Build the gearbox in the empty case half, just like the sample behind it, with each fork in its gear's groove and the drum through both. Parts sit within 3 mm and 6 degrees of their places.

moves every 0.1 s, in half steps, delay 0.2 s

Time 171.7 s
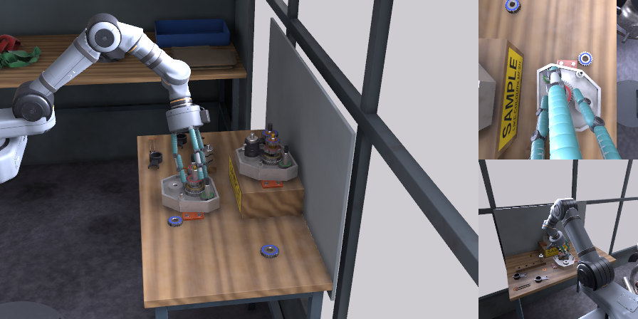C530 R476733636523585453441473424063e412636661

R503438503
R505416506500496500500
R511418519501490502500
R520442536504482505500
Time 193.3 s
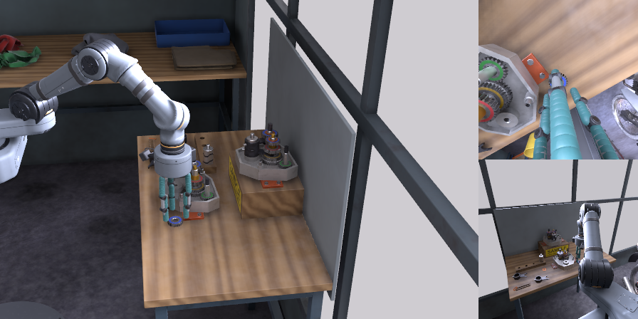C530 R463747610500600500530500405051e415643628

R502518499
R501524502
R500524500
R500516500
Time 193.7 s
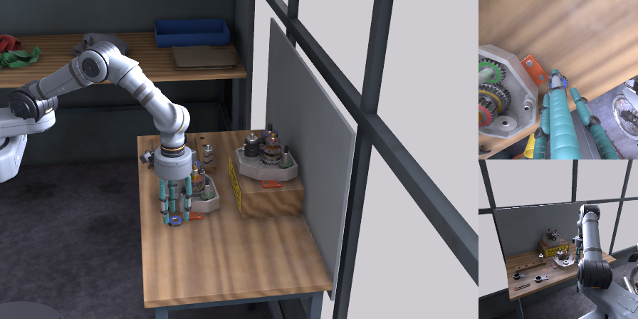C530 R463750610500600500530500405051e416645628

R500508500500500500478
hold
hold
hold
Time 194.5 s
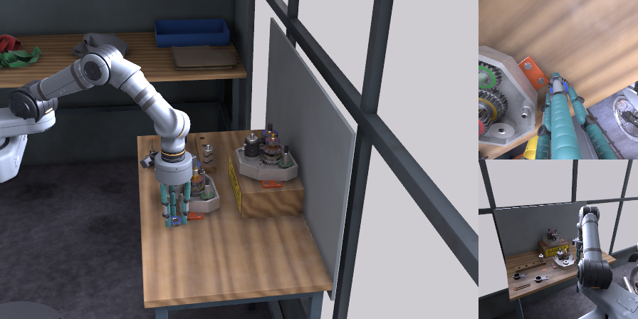C530 R463752610500600500530500405037e417646628

R500454500
R501426502500502500500
R502408506500508500500
R506408516500520500500
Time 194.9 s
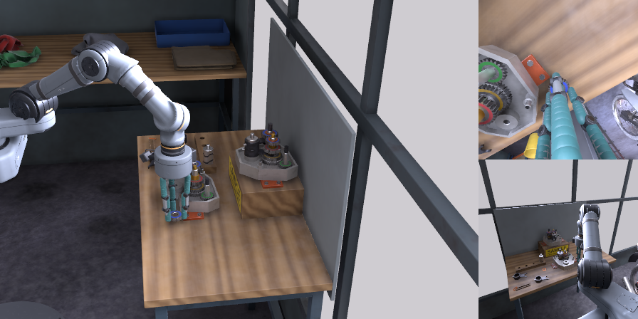C530 R463740610501600500529500404037e414641629

R512420529501532502500
R518440540501542502500
R519462547500550500500
R520474551500554500500
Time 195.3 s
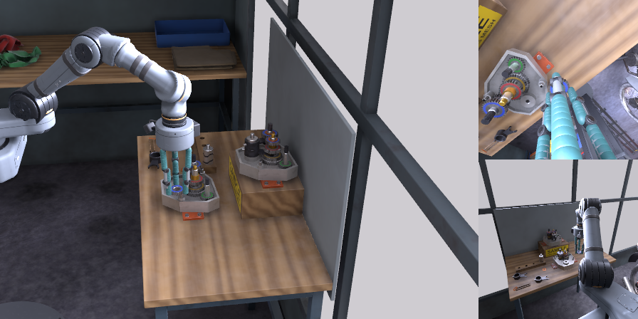C530 R465725616500600500508500400037e411636633

R519478550500554500500
R520478548500554500500
R522478547500554500500
R520480548500552500500
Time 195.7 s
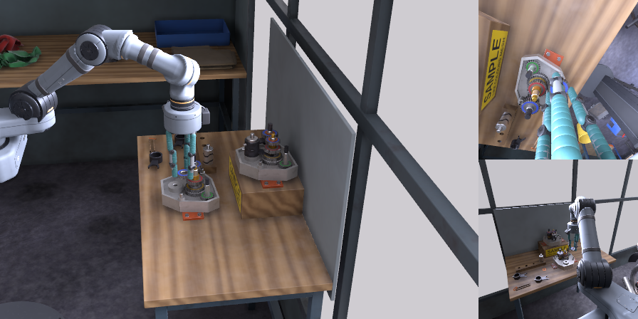C530 R470719628500600500463500407037e413637639

R518482545500550500500
R515486539502544499500
R513496528502532499500
R509508516500520500500
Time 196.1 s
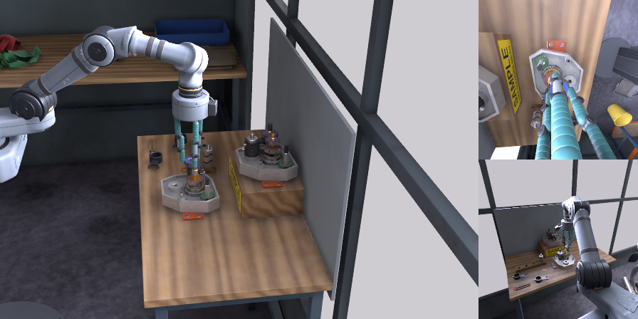C530 R474716637500600500433500426037e415639644

R504518507500510500500
R501518504
R500510500
R499504498
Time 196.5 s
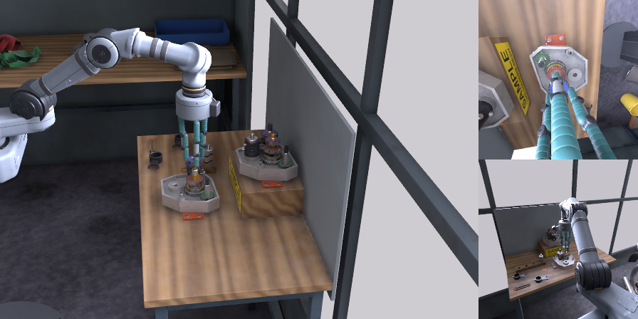C530 R475719639500600500428500431037e416641645

hold
hold
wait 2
R500502500500498500500
R501506502500496500500
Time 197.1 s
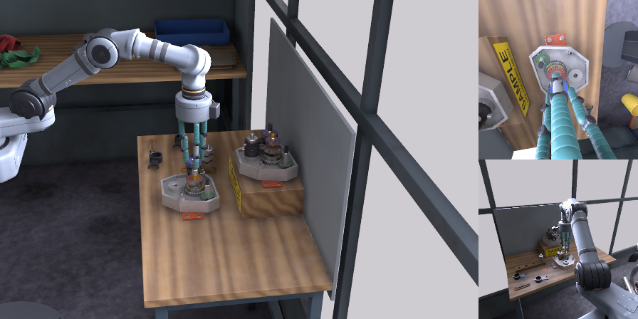C530 R475720638500600500428500430037e416641645

R501516502501496502500
R501524502
R502530499
R500528500e498514507
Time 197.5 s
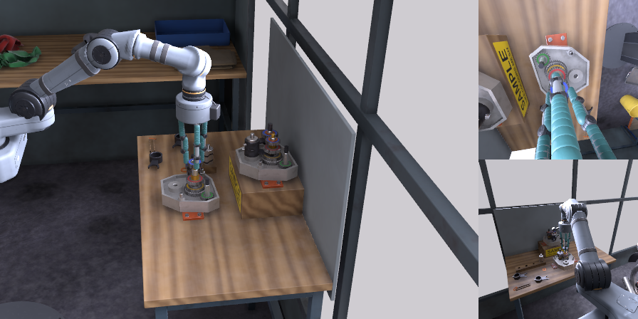C530 R475722639499600501430500429037e417643645

R500524500
R498518501
R499510498
hold
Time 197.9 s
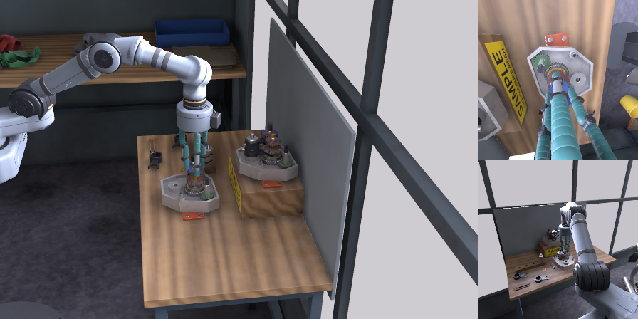C530 R475728639500600501430500429037e418645646

hold
hold
R500500500500500500510
R500500500500500500508
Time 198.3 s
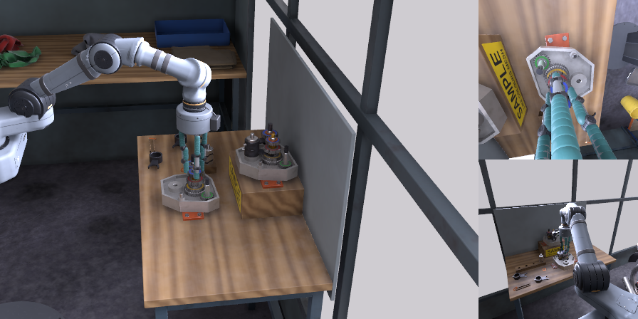C530 R475729638500600501430500429037e418645646

hold
hold
R501488502
R500466500
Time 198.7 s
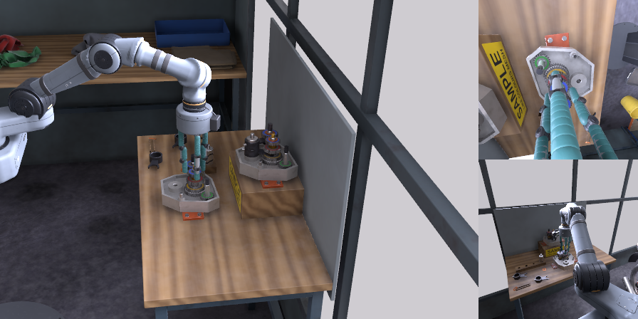C530 R475729638500600501430500429045e418645646

R500444506500498500500
R496428517500494500500
R491436542500486500500
R485466568500476500500
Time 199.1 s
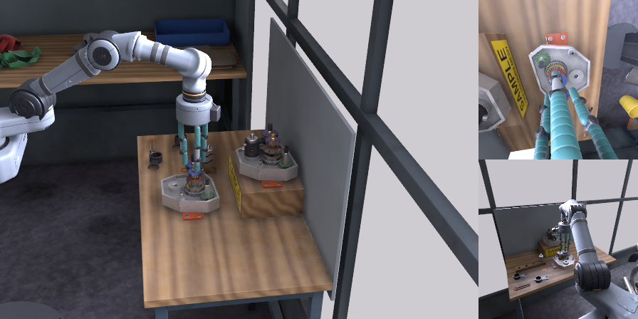C530 R474716641500600501432501426045e416641646

R482496589500470500511
R480514599500468500500
R478524600500466500500
R478526598500466500500
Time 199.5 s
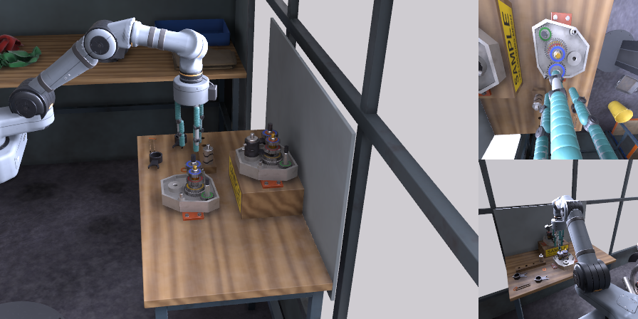C530 R470715661500600501450501413052e412637656

R477526599500466500500
R478524598500466500500
R480524599500466500500
R480524599500466500500
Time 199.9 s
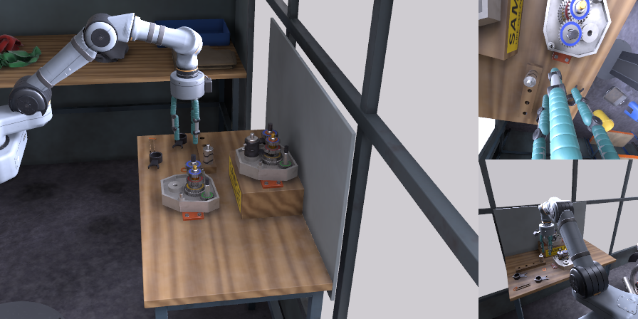C530 R466720679500600500472500404056e409638669

R480524599500466500500
R480526599500466500500
R478524598502466499500
R478524598503466500500
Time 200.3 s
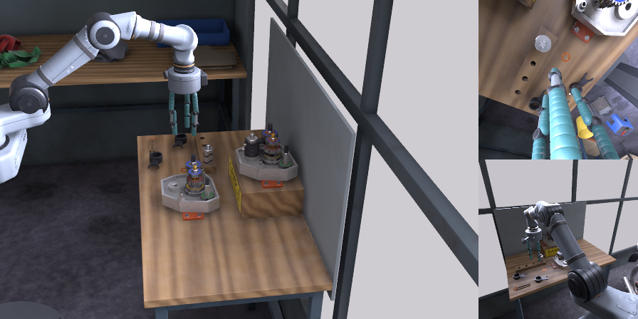C530 R461727704500600500501500400056e408641681

R480524599502468499500
R480528599500466500500
R482536587500470500500
R486548564502478499500
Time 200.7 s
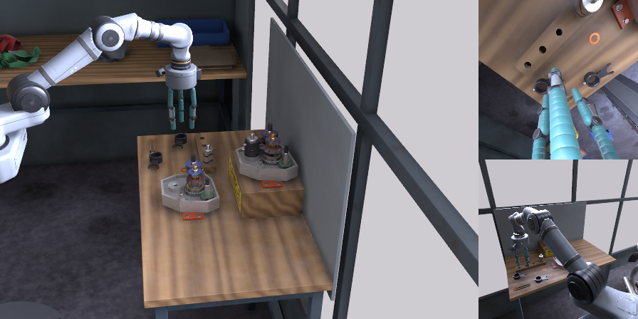C530 R457731723500600500523500403056e407649694

R493548538502488499500
R499538517503494500500
R501526504e498514507
R502516499e497508505
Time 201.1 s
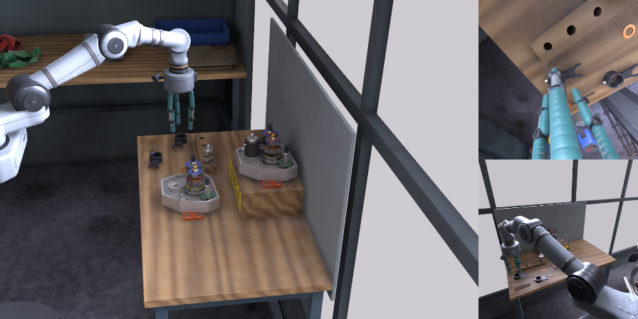C530 R455742733500600500534500406056e407656700

Re498502501
hold
R503500497
hold
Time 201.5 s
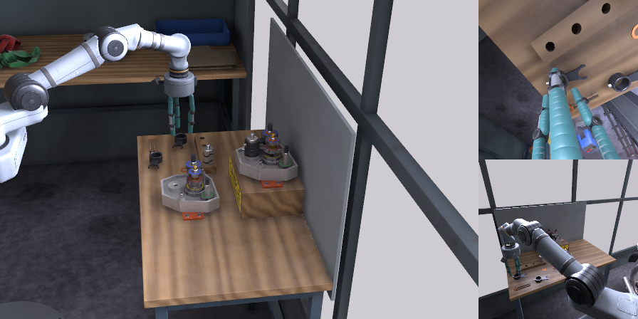C530 R455743733500600501534501406056e407657701

hold
R498508501
R500518500
R500522500
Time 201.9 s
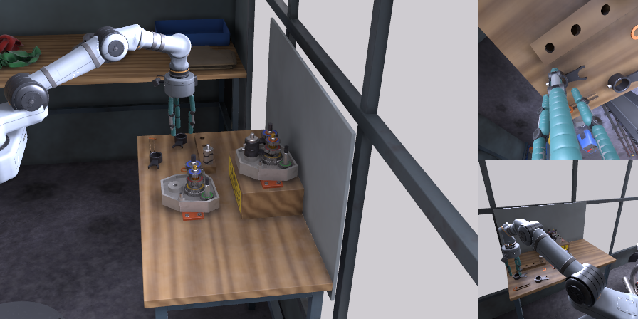C530 R455744733500600501534501406056e407658701

R502522499
R500516500
R502508499
R500502500
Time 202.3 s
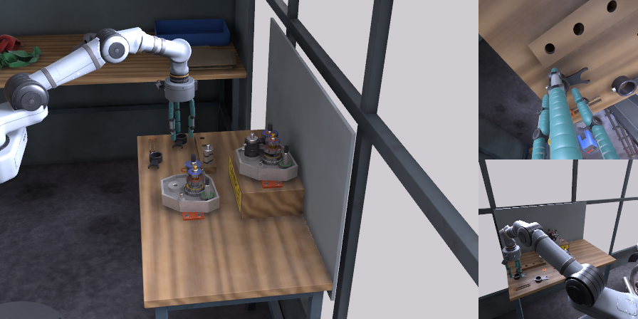C530 R455748733500600501534501406056e408659701

hold
hold
R500500500500500500479
hold
hold
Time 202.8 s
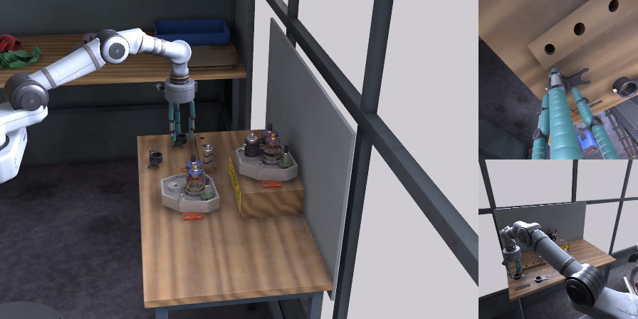C530 R455748733500600501534501406056e408659701

hold
hold
hold
R500498500
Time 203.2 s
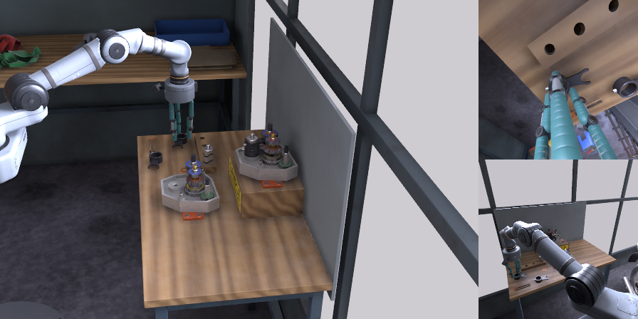C530 R455748733500600501534501406043e408660701

R500484494500498500500
R500468487500494500500
R499462464500486500500
R497462444500476500500
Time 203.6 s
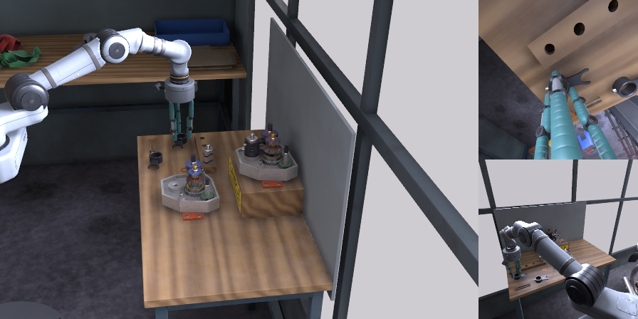C530 R455746732500600501535501406043e407657700

R495460430500468500500
R495456423498464501500
R495456420498462501500
R495456420498462501500
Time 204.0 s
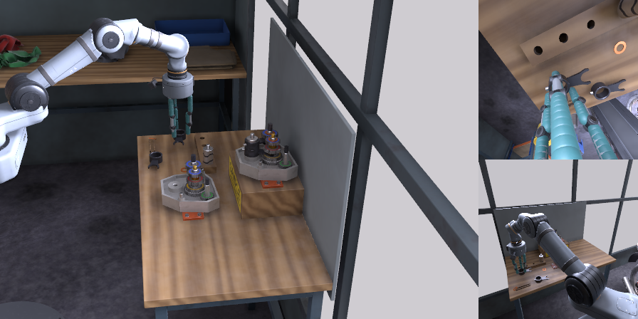C530 R455738720501600501553501415043e405644691

R496458422498464501500
R496458419498464501500
R495458420498464501500
R496456422498464501500
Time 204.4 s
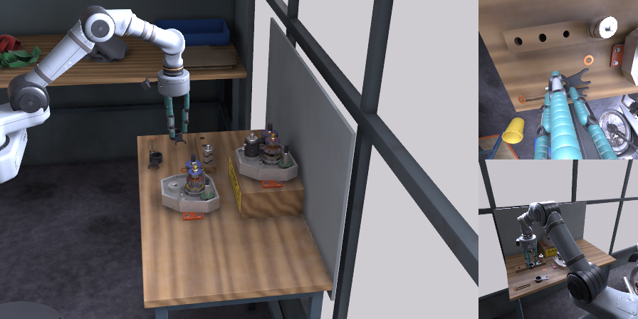C530 R454727700501600501577500436043e401633679

R496456422498464501500
R496458422498462501500
R498458420498462501500
R496458422498464501500
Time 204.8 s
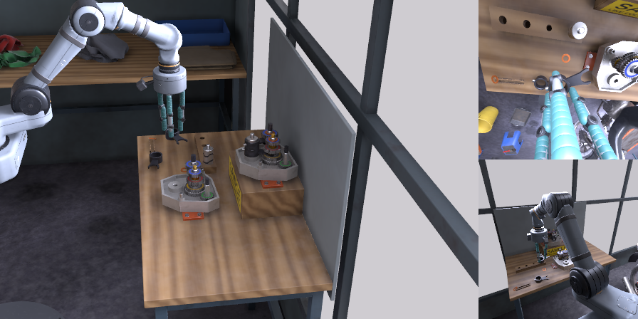C530 R452718683501600501592500460043e398626668

R496456422498464501500
R496458422498464501500
R498458420500462500500
R496460422500464500500
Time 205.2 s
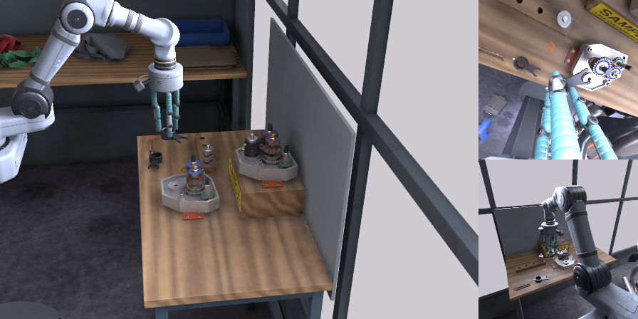C530 R452710667500600501599500484043e395622657

R496468425498466501500
R497484432498468501500
R497518444500474500500
R497554460500480500500e508504488
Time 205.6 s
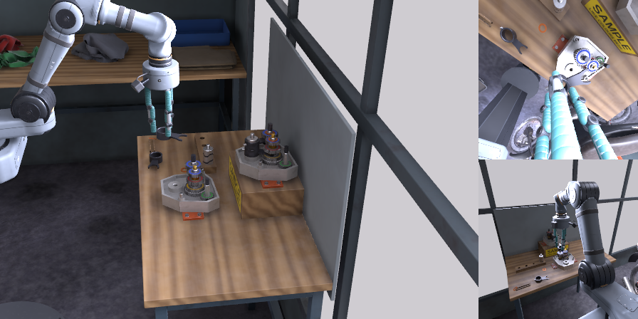C530 R451702649500600500599500513043e392619647

R499584477
R499598496
R501592502
R500578500499500498500
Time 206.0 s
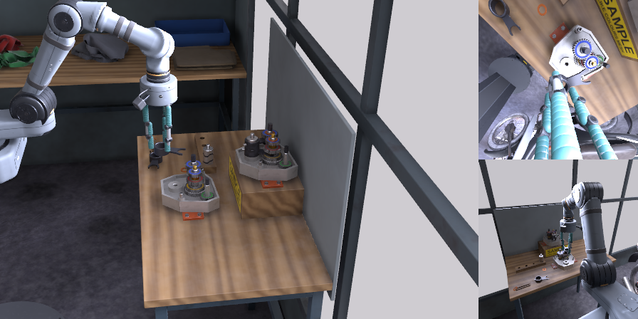C530 R450716643500600501598500522043e396622645

R498558501
R500536503
R498520501
R500510500
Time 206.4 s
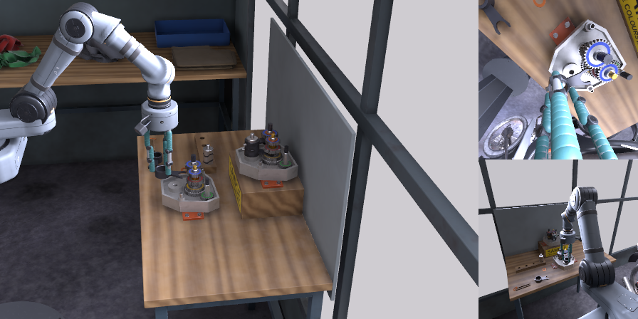C530 R450731643500600500597500522043e402625645

hold
R500500500
hold
hold
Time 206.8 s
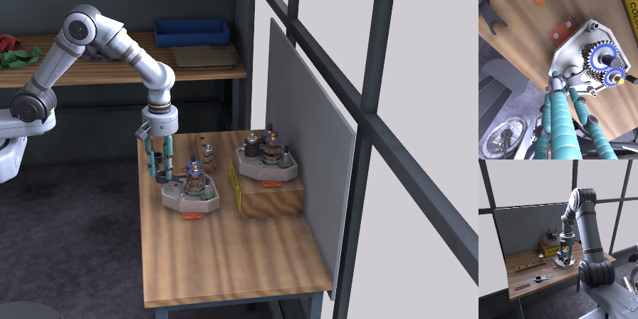C530 R450734643500600500598500522043e402626645

hold
R500506500500498500500
R500514500
R500514500500498500500
R503508500
R513504497
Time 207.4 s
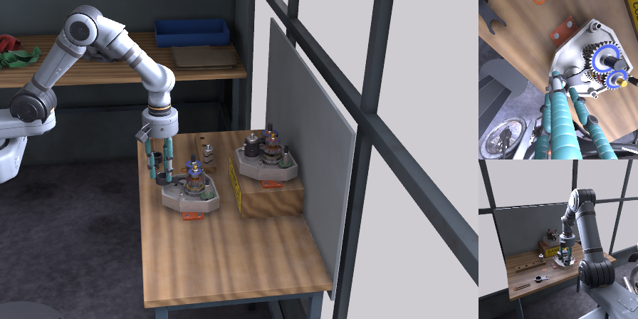C530 R451736643500600500597500523043e403626645

R526500494
R530500492
R527500495
R523500496
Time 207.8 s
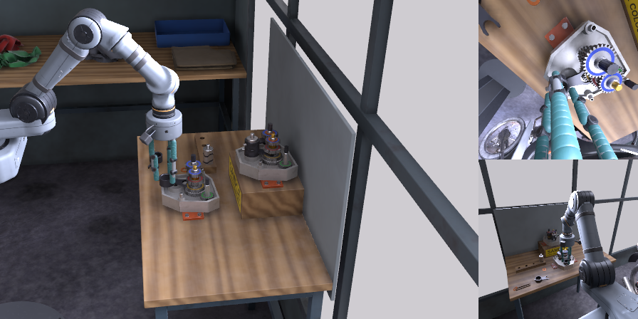C530 R455736642500600500597500524043e407629644

R520500496
R516500497
R510500499
hold
